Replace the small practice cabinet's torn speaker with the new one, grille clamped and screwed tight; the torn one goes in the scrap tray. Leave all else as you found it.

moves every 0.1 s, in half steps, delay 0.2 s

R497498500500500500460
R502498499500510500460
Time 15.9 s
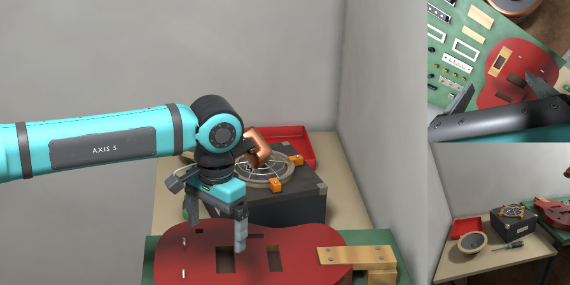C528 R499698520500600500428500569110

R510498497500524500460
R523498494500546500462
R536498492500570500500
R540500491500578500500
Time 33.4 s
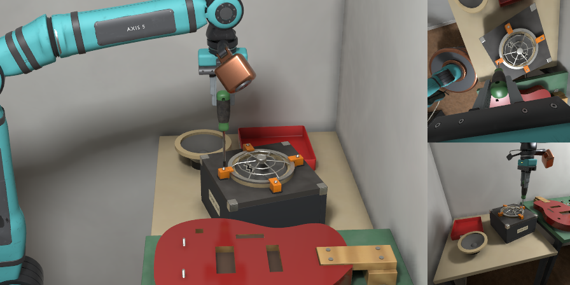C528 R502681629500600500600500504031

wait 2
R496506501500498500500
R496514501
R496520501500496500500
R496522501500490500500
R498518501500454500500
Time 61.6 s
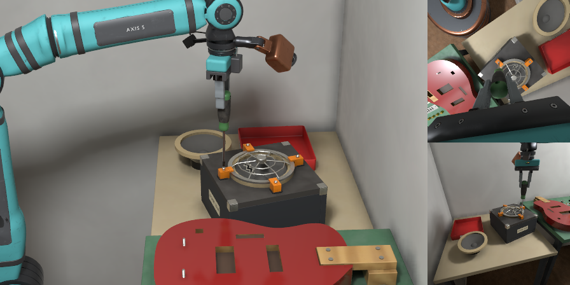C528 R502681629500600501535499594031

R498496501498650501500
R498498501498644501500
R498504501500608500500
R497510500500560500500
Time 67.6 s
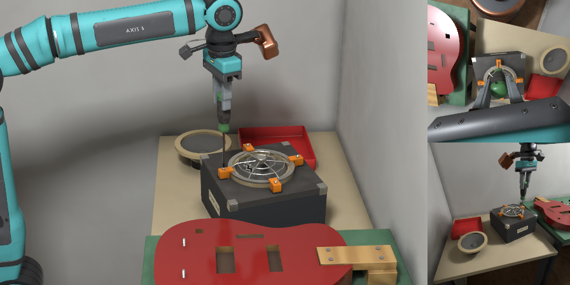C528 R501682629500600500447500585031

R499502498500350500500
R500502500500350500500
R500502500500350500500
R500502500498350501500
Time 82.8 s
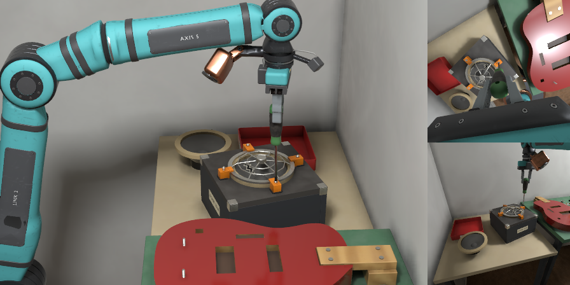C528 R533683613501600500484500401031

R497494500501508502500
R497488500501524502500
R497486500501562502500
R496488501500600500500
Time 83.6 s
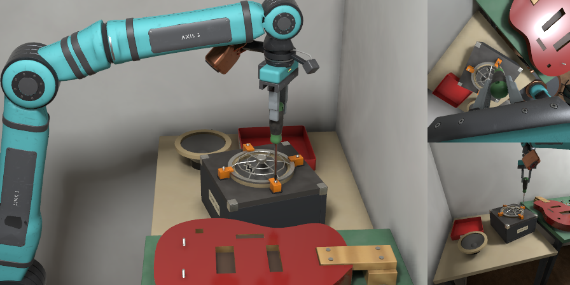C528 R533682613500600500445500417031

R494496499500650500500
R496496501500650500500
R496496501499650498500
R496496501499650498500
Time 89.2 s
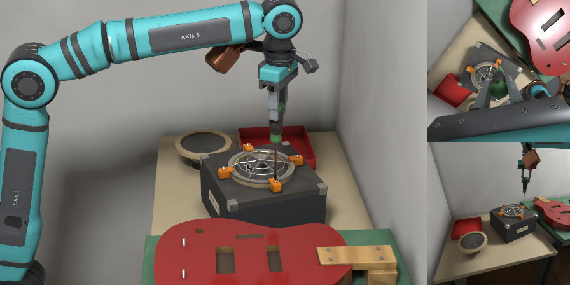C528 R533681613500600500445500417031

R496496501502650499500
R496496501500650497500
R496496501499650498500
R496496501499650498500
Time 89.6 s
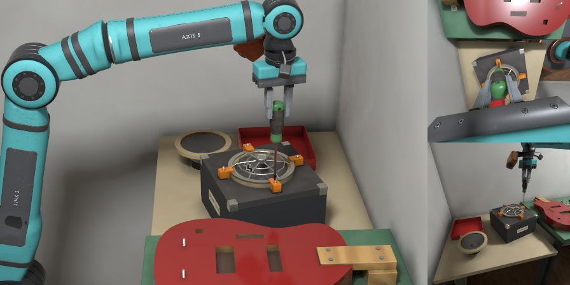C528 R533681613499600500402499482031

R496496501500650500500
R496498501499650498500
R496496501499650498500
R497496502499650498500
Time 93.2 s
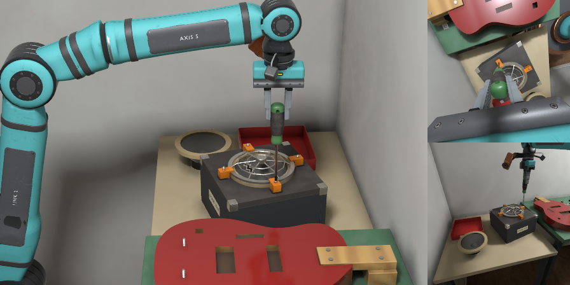C528 R533683613500600500400500492031

R498500501500346500500
R498500501498348501500
R498500501498382501500
R497500502498428501500
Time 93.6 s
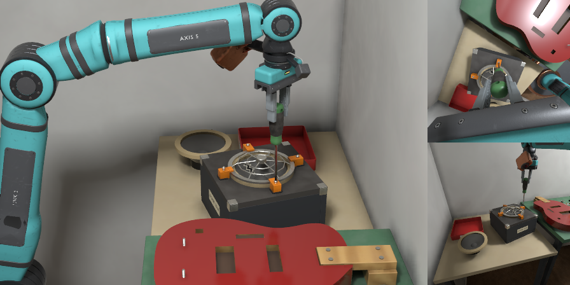C528 R533683613501600500439501421031

hold
hold
hold
hold
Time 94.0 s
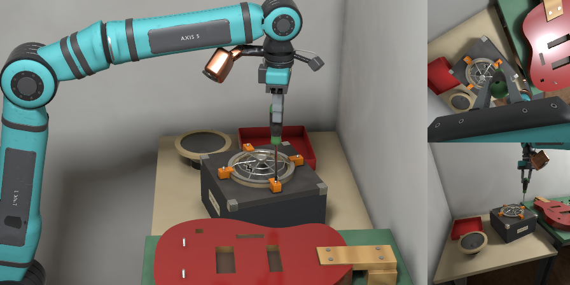C528 R533683613500600500484500401031

R497494500501508502500
R497488500501524502500
R497486500500562500500
R494488499500600500500
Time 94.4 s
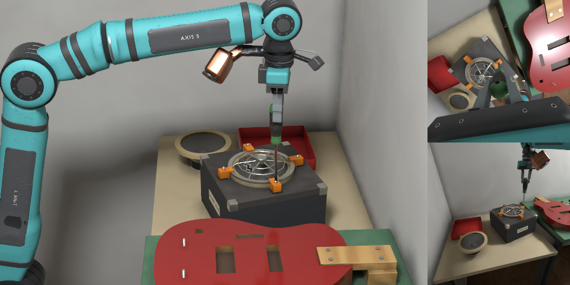C528 R533683614500600500485500401031

R494492499500630500500
R496496501500642500500
R497496500500648500500
R497498500500648500500
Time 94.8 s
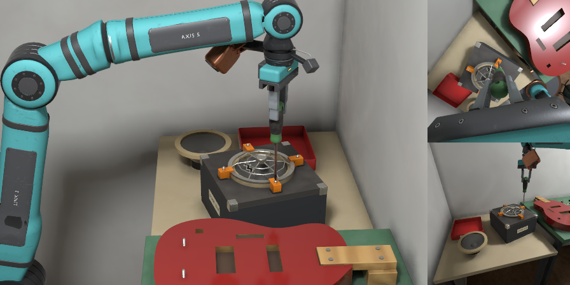C528 R533681613500600500445500417031

R496496501502650499500
R496496501500650497500
R496496501499650498500
R496496501499650498500
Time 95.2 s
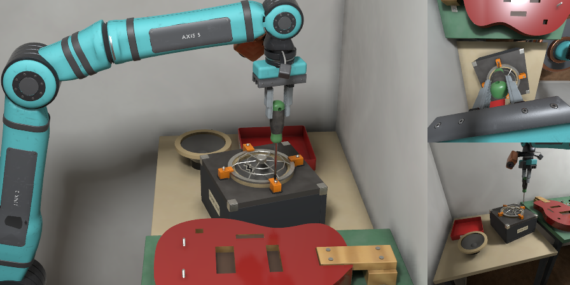C528 R533681613499600500402499482031

R496498501500650500500
R496496501500650500500
R496496501500650500500
R497496502499650498500
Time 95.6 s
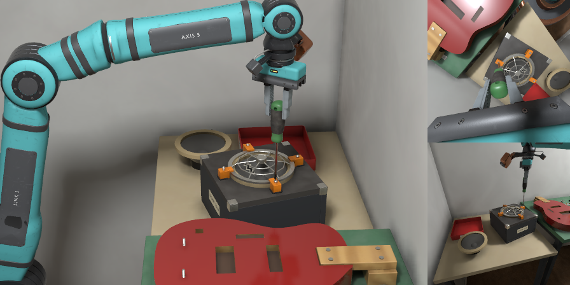C528 R533681613499600500420499559031

R497496502499650498500
R497496502497650500500
R497496502498650501500
R497498502498650501500
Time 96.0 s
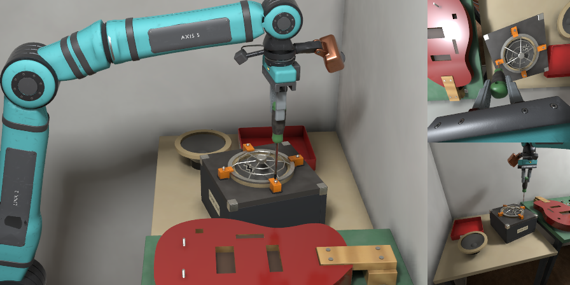C528 R533681614500600501488499599031

R497498502500650500500
R498496501499650498500
R498496501498650501500
R498496501498650501500
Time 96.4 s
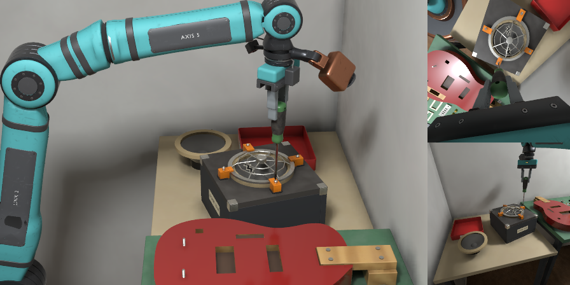C528 R533681614500600501564500577031

R498498501498644501500
R497502500498608501500
R497508500500560500500
R497510500500486500500
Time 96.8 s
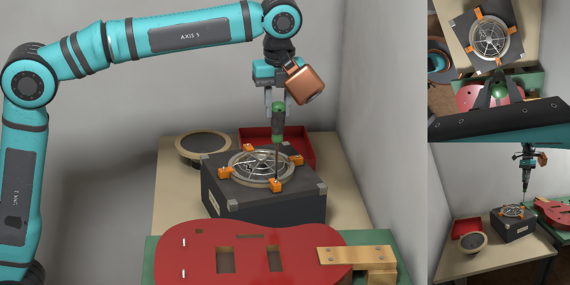C528 R533681614500600500600500506031

R496506501500424500500
R496500501500378500500
R496500501500358500500
R496500501500350500500
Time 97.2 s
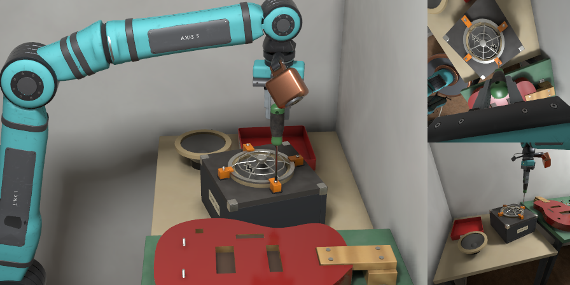C528 R533683614500600500600500495031

R496500501500346500500
R496500501500346500500
R496500498501346502500
R496500498501346502500
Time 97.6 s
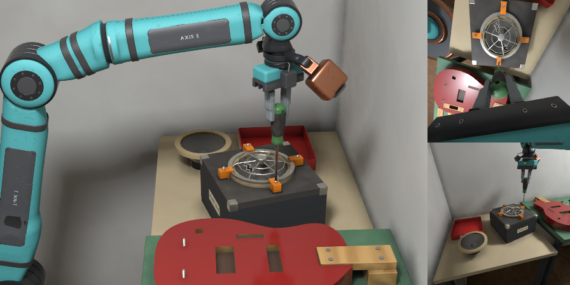C528 R533683614500600500575500567031

R496500498503346500500
R496500498501344502500
R497500500501344502500
R497500500501344502500
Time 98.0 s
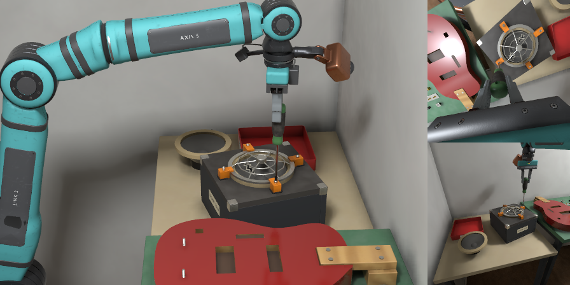C528 R533682614500600500501500600031

R497500500501346502500
R497500500501346502500
R497500500501346502500
R500500500501346502500
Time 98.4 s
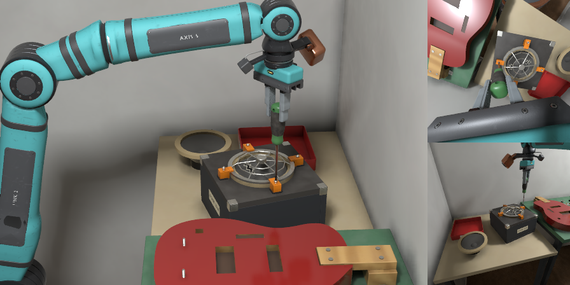C528 R533682613500600500427501568031

R500500500500346503500
R498500501500344503500
R498500501500344503500
R498500501500344500500
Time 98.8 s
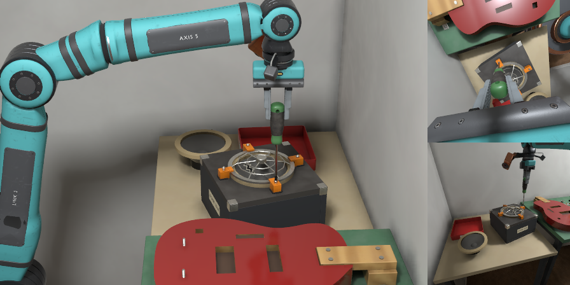C528 R533682613501600500400501492031

R498500501500346500500
R498500501498348501500
R498500501498382501500
hold
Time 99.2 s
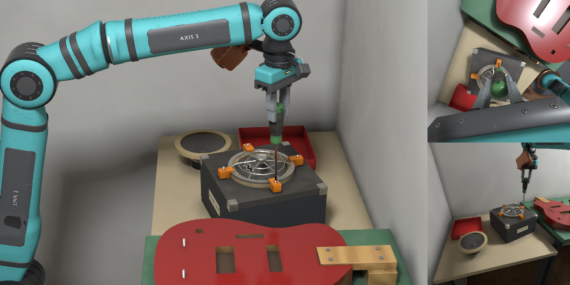C528 R533682613501600500439501421031

hold
R496500501500488500500
hold
hold
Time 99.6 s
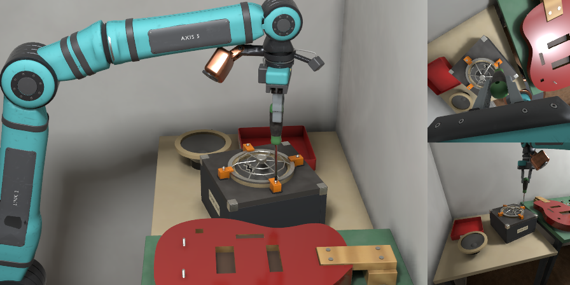C528 R533682613500600500484500401031

hold
R498494501498508501500
R498488501500524503500
R497486500500560500500
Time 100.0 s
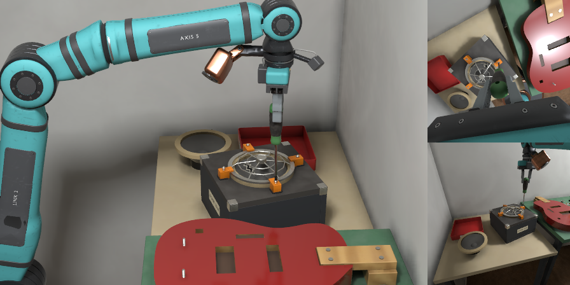C528 R533682613501600500486500401031

R494488499500598500500
R494492499500624500500
R496496501500638500500
R497496500500642500500
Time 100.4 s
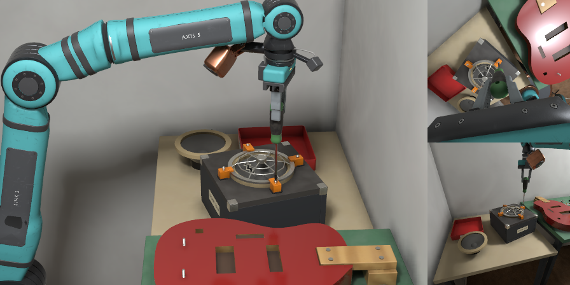C528 R533681613500600500461500408031

R497496500502644499500
R494496499502644499500
R496496501500644497500
R496496501499644498500
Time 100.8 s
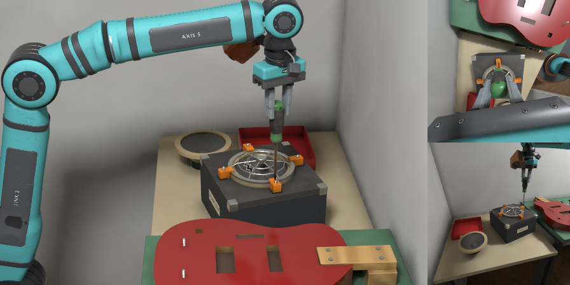C528 R533681613499600500409499460031

R496496501499644498500
R496498501500644500500
R496498501500644500500
R496496501500644500500
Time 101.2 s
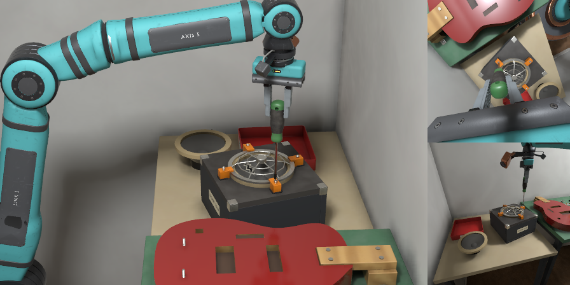C528 R533681613500600500407500536031

R497496502499644498500
R497496502499644498500
R497498502499638498500
R497504502500602500500
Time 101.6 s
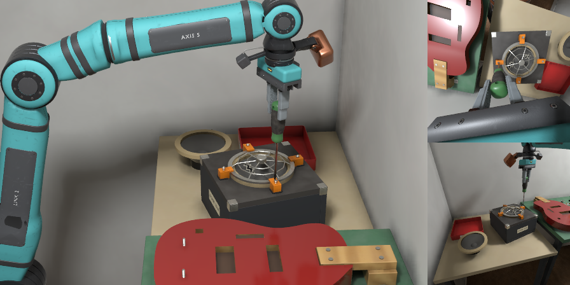C528 R533681613499600501459499591031

R496508501500552500500
R496508501500480500500
R496504501500418500500
R497500500500378500500
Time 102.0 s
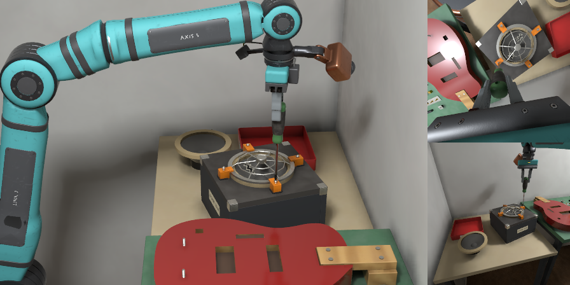C528 R533682613500600500519500598031

R497500500501360502500
R499500498501354502500
R497500500501352502500
R497500500501352502500
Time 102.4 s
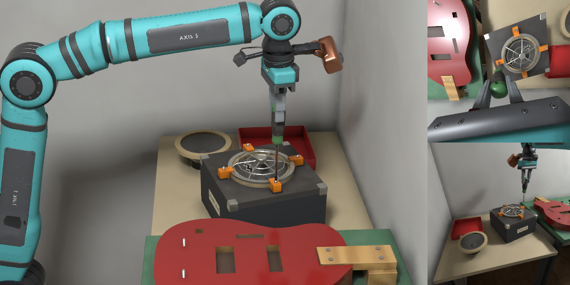C528 R532682613500600500468500595031

R497500500501352502500
R498500501501350502500
R500500500501350502500
R498500501501350502500
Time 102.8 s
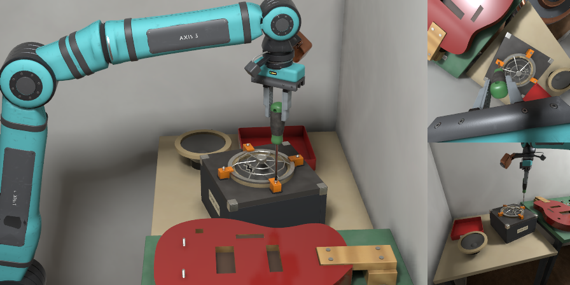C528 R533682613501600500410501543031

R498500501501350502500
R498500501501350502500
R498500501498350501500
R498500501498352501500
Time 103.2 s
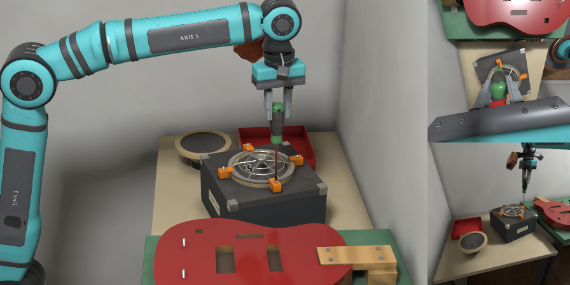C528 R533682613501600500407501464031

R498500501498358501500
R498500501500396500500
hold
R497500502500474500500
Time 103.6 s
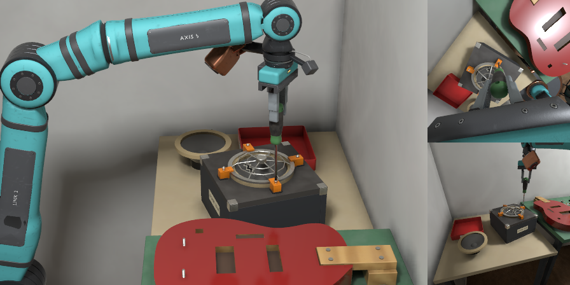C528 R533682613501600500461500408031

hold
hold
hold
R497498500
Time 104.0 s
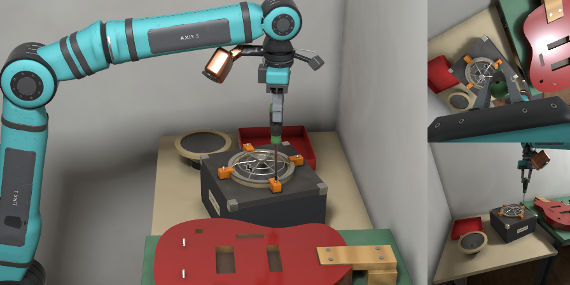C528 R533682613501600500486500401031

R497494500
R498486501501504502500
R498480504500512500500
R501476509500532500500
R503478515500556500500
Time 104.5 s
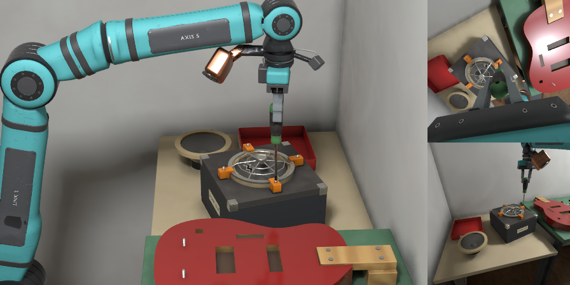C528 R533682613500600500486500401031

R508484521500588500500
R510490527500614500500
R513494532500632500500
R514494534500642500500
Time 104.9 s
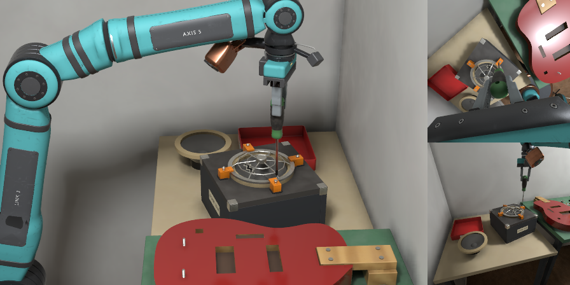C528 R534679615500600500462500408031

R516494536502646499500
R514496537502646499500
R514496537502646499500
R514496537500648500500
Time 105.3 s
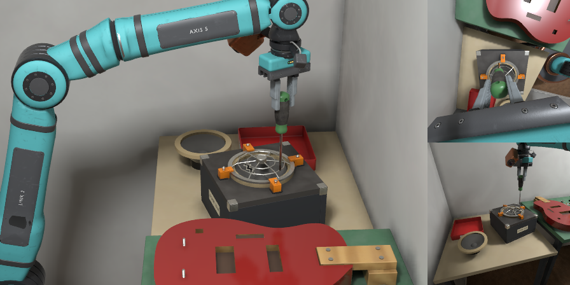C528 R537679620499600499410499457031

R516496536500648500500
R514496537499648498500
R513494535499648498500
R513494535499648498500
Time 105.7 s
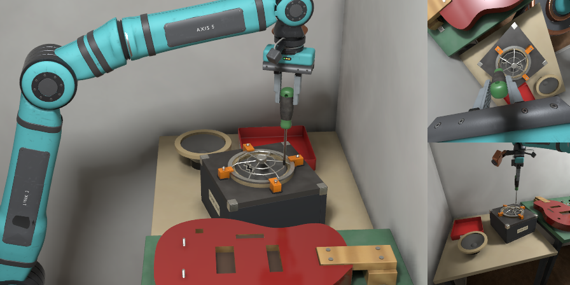C528 R539679626499600500406499535031

R514496534499648498500
R516496536499646498500
R514496537499646498500
R514496537499646498500
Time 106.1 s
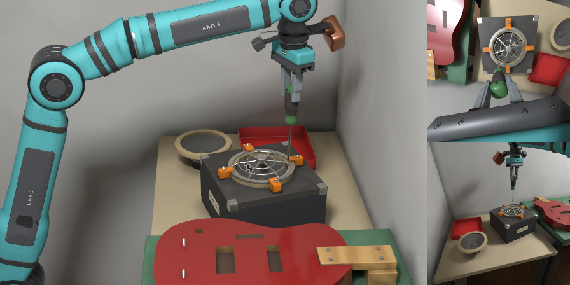C528 R542678631499600500460500592031

R514496537500648500500
R514496537500648500500
R514496537500646500500
R513496535498642501500
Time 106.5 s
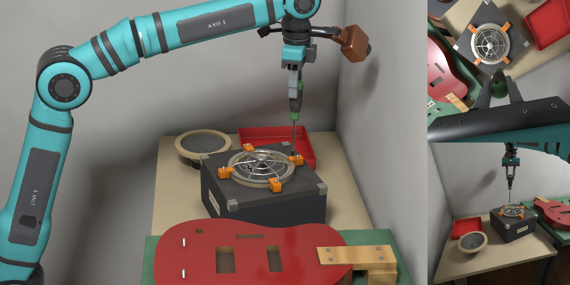C528 R545678637500600500538500593031

R512500531498628501500
R511504526498608501500
R507510520500578500500
R502508513500550500500
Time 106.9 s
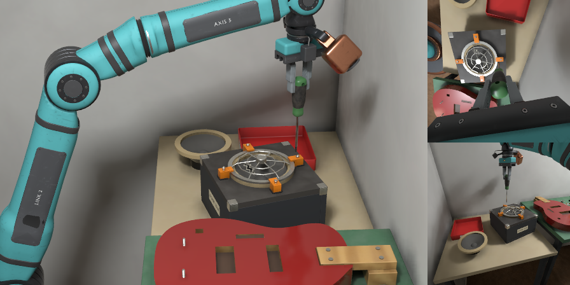C528 R547678642500600500592500540031

hold
R497502502
R498500501500504500500
hold
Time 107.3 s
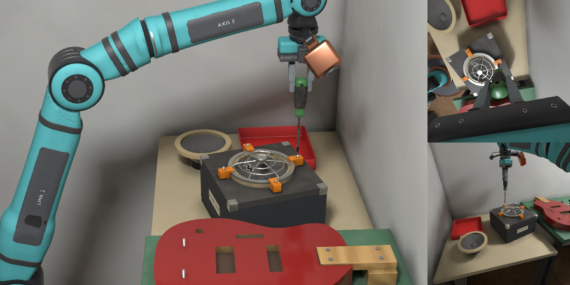C528 R549680645500600500600500506031

hold
hold
R496502501
R496508501
R496514501499498498500
